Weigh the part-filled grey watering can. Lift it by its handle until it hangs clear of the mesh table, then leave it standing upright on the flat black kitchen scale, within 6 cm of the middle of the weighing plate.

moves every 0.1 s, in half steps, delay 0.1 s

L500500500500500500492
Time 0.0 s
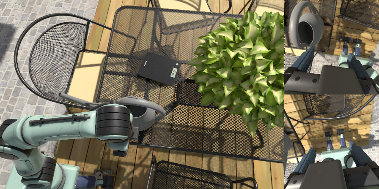C570 R483651185500600500485500401094e425624150 L486648267500600500485500401094e418619262

L500502500504500499500
L500506503509500498492
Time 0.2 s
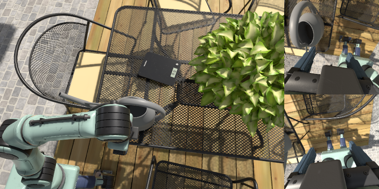C570 R483651185500600500485500401094e425624150 L486648267500600500485500401086e418619262

L498510507516500494500
L498516510526498490494
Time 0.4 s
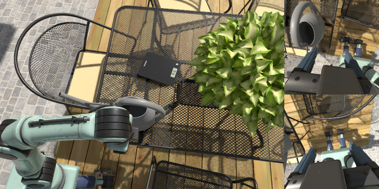C570 R483651185500600500485500401094e425624150 L486649267501600504485504401078e416619262

L498522513535498488500
L496524514541498485500
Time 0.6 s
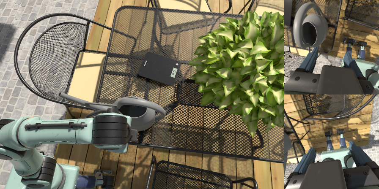C570 R483651185500600500485500401094e425624150 L486650268504599511486511402072e415618262

L498526515545498484500
L498526515545498484500
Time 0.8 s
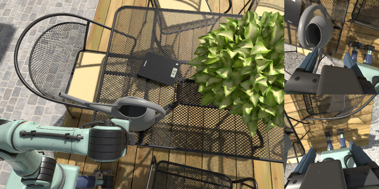C570 R483651185500600500485500401094e425624150 L486652269507597522487523404072e411617262

L496526517545498484500
L496524517545498484500
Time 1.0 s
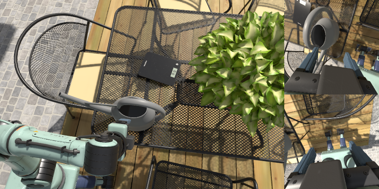C570 R483651185500600500485500401094e425624150 L486654270512593535489537408072e408617261

L496524517546498483500
L496522517546498483500
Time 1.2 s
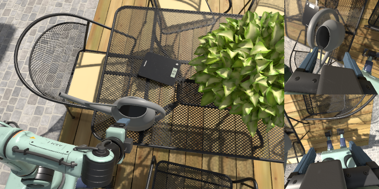C570 R483651185500600500485500401094e425624150 L485657272516587547492549413072e405616261

L498522515546498483500
L498520515545498484500
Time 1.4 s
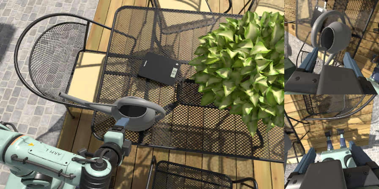C570 R483651185500600500485500401094e425624150 L485659273519579559495561421072e402616261

L498520515545498484500
L496520517545496484500
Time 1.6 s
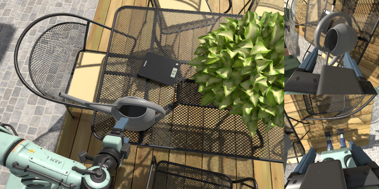C570 R483651185500600500485500401094e425624150 L485660275523569569499571429072e401616260

L496520517545496484500
L496520517545498484500
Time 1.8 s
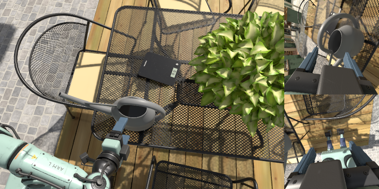C570 R483651185500600500485500401094e425624150 L485662276525558577503579439072e402616260

L496518517545498484500
L498516518546498483500
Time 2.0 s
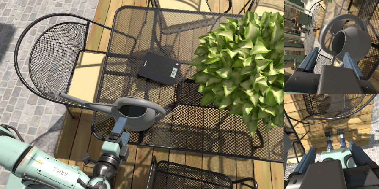C570 R483651185500600500485500401094e425624150 L484664278526546585507586450072e403616259

L499516520546498483500
L500514521545498484500
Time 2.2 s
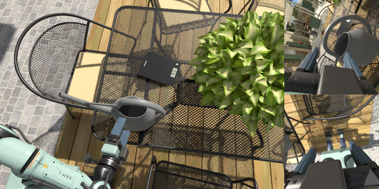C570 R483651185500600500485500401094e425624150 L484665280528530591513593466072e408616259

L500510521543498486500
L500506521542498487500
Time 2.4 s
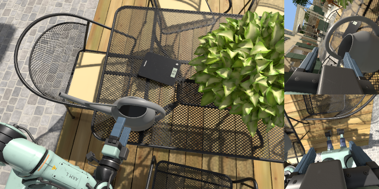C570 R483651185500600500485500401094e425624150 L484666281529517594517596478072e413617259

L502502520535498488500
L503500516526498490500
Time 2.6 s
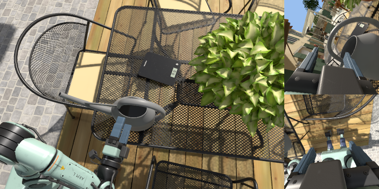C570 R483651185500600500485500401094e425624150 L484667283528505596521597489072e418618260

L502498511516498494500
hold
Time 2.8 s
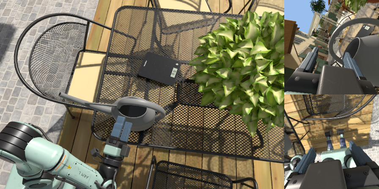C570 R483651185500600500485500401094e425624150 L484667284528498596524597495072e420619260

hold
hold
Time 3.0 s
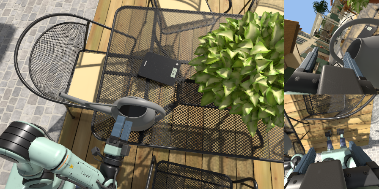C570 R483651185500600500485500401094e425624150 L484666285528497596524597496072e421620260

hold
L504500510
L507500523
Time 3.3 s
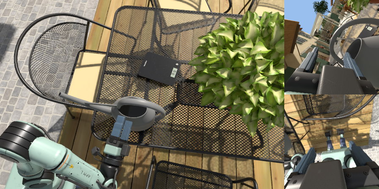C570 R483651185500600500485500401094e425624150 L485666285528497596524597496072e421620260

L513498547
L519498566
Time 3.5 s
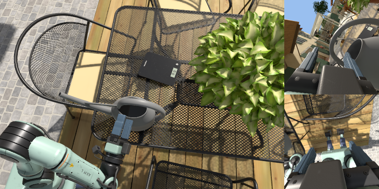C570 R483651185500600500485500401094e425624150 L485666288528497596524597496072e420619261

L522496579
L524498581
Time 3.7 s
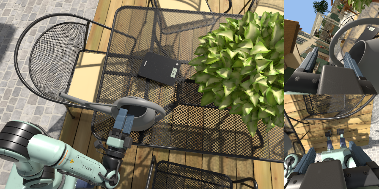C570 R483651185500600500485500401094e425624150 L487666293527497596524597496072e419619261

L523498574
L519498563
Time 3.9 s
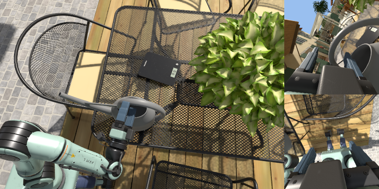C570 R483651185500600500485500401094e425624150 L489666301527497596524597496072e419619261

L513498550
L509498537
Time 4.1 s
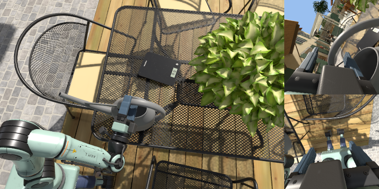C570 R483651185500600500485500401094e425624150 L490666305527497596524597496072e419619262

L504498523
hold
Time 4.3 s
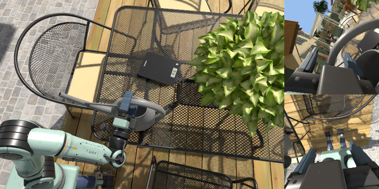C570 R483651185500600500485500401094e425624150 L491666308527497596524597496072e418619262

hold
L501500501500500500460
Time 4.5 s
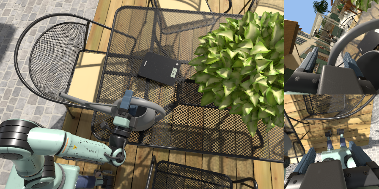C570 R483651185500600500485500401094e425624150 L491666309527497596524597496072e418619262

L500500500500500500460
L501500499500500500460
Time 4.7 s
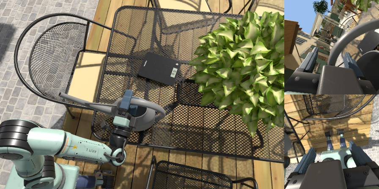C570 R483651185500600500485500401094e425624150 L491666309527497596524597496042e418619262

L500500500500500500460
L501500499500500500468
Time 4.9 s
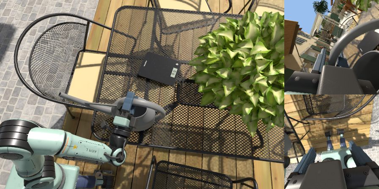C570 R483651185500600500485500401094e425624150 L491666309527497596524597496032e418619262

hold
L500494500501500499500
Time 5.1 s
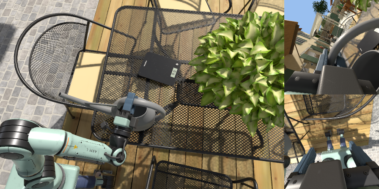C570 R483651185500600500485500401094e425624150 L492666309527498596523597496023e419619262

L499488499
L500478500
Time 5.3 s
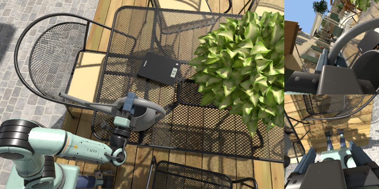C570 R483651185500600500485500401094e425624150 L492666309527498596523597496023e419619262

L500462500
L499450499
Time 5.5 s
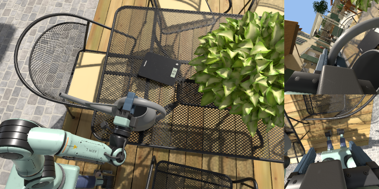C570 R483651185500600500485500401094e425624150 L492664309528497596524597496023e417619262

L499448499
L499456499
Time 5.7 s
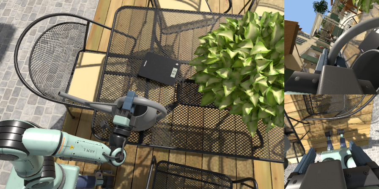C570 R483651185500600500485500401094e425624150 L492661309527498596523597496023e416618261

hold
L500484500
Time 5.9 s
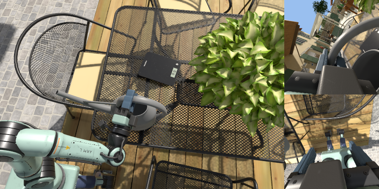C570 R483651185500600500485500401094e425624150 L492657309527497596524597496023e413618261

hold
hold
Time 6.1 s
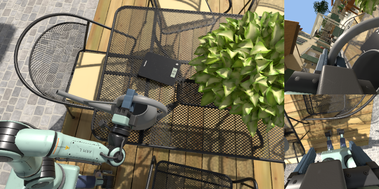C570 R483651185500600500485500401094e425624150 L492657309528497596524597496023e413618261

hold
hold
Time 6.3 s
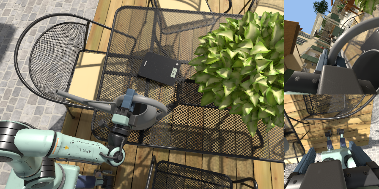C570 R483651185500600500485500401094e425624150 L491657309528497596524597496023e413617260

L504486504500504500500
L508474512501506501500
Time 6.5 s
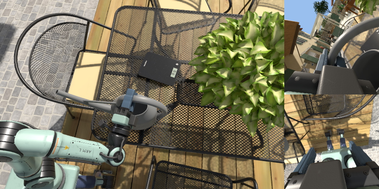C570 R483651185500600500485500401094e425624150 L492657309528497596524597496023e413617260

L515458526501512501500
L525448540503518500500
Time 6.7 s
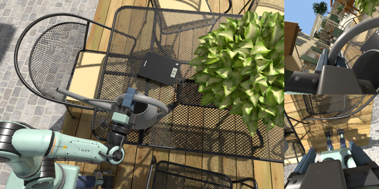C570 R483651185500600500485500401094e425624150 L493655310530497595523597496023e412617260

L538442557500528500500
L548440572500536500500
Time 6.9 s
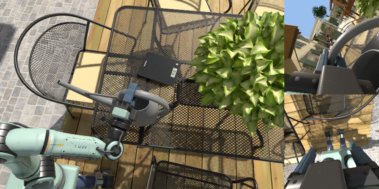C570 R483651185500600500485500401094e425624150 L496650315537496593524597494023e408616259

L554444585500540500500
L557450591501542501500
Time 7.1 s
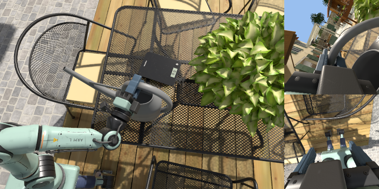C570 R483651185500600500485500401094e425624150 L499646320545497589523597492023e406616259

L560460594501544501500
L556470590500542503500
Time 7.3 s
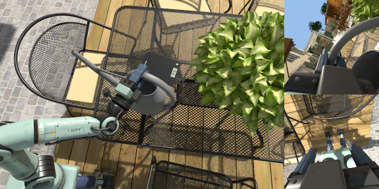C570 R483651185500600500485500401094e425624150 L506642330559496581523597489023e405616260

L539482567500530503500
L523492541501518504500
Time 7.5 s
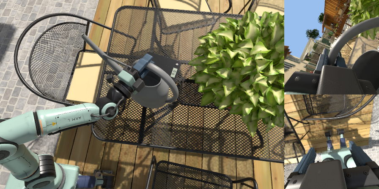C570 R483651185500600500485500401094e425624150 L510640337568496573521597486023e407617262

L511494522500510503500
L508492515499506501500
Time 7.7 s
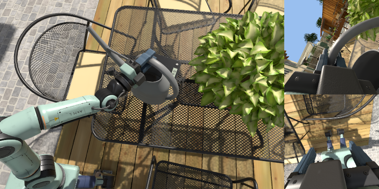C570 R483651185500600500485500401094e425624150 L511640339570496571519597486023e408617262

L506492513500506500500e502504511
L506492513500506500500e499506520
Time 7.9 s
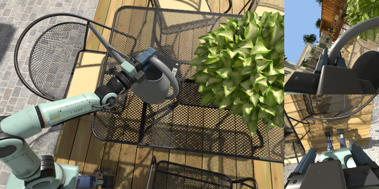C570 R483651185500600500485500401094e425624150 L512640340571497570519597485023e409618263

L508492512501506501500e493508525
L504486510501506501500e484510533
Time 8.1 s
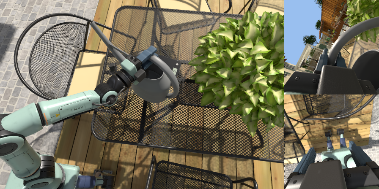C570 R483651185500600500485500401094e425624150 L513640342573497568518597485023e408618265

L504484510501506499500e478514544
L506494513501506499500e478520554
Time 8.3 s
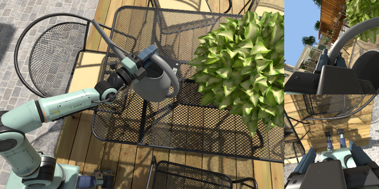C570 R483651185500600500485500401094e425624150 L513639342574496567519597485023e406619269

L512502513499506501500e481524554
L513502512499506501500e483524550
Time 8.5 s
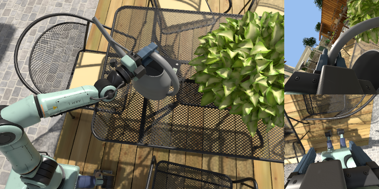C570 R483651185500600500485500401094e425624150 L513639344575495566519597485023e405620271

L512498511499508501500e485524546
L512496513500510500500e483530556
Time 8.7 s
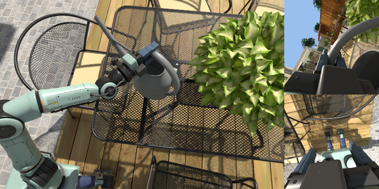C570 R483651185500600500485500401094e425624150 L515639345576496565518597484023e403623277

L518500527501514501500e478550578
L526502536500518503500e480568595
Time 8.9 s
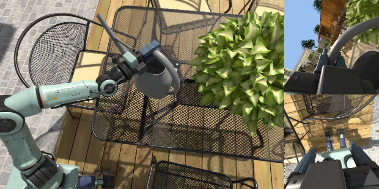C570 R483651185500600500485500401094e425624150 L515639346578496563518597484023e403624280

L530504543499522501500e487580597
L537508547499526501500e499590595
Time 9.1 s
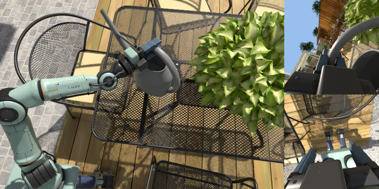C570 R483651185500600500485500401094e425624150 L518640351582496557516597483023e400633292

L545514559499534501500e517606595
L550524571500538500500
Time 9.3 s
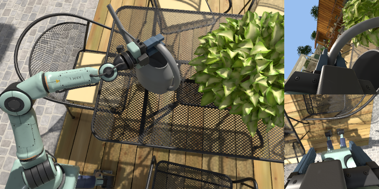C570 R483651185500600500485500401094e425624150 L522641356586497550514597481023e400642300

L550542574500540500500
L543556561500534500500
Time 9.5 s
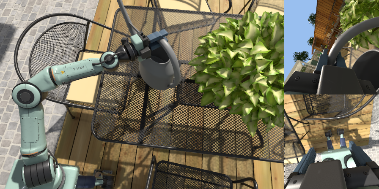C570 R483651185500600500485500401094e425624150 L525643361591497542513597480023e402647304

L533560540500526500500e552572529
L520552520500518500500e536550516
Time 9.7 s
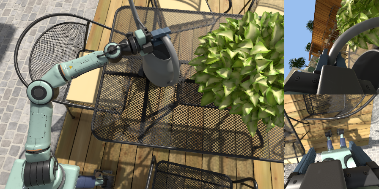C570 R483651185500600500485500401094e425624150 L529651368595497532510597478023e409661311

L509542508500512500500e519530510
L503532500501508501500e507516505
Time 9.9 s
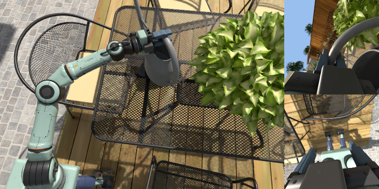C570 R483651185500600500485500401094e425624150 L530655369596496528510597478023e411663312

L501526499501506501500e503510503
L502520496e503508503
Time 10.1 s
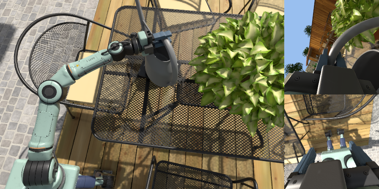C570 R483651185500600500485500401094e425624150 L531659370596497526509597478023e412666313

L502514496500504500500e501506501
L499510496e500502500
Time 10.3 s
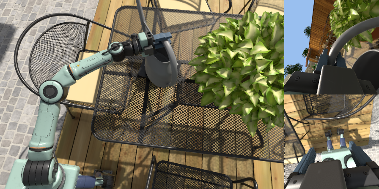C570 R483651185500600500485500401094e425624150 L531661370597497525509597478023e412667313

Le500498500
hold
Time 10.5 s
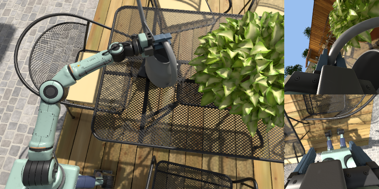C570 R483651185500600500485500401094e425624150 L531661369597497524509597479023e412667313

hold
hold
